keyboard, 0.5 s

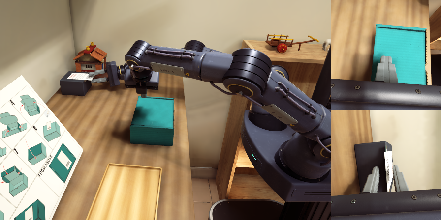R -322 490 1164, -96 14 -22, -14 -99 0, 26. L -58 420 864, 2 82 57, 100 0 -4, 0. Base. Camera 1393, 3 49 87, 100 -5 0

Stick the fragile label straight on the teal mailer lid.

R> r1 x26
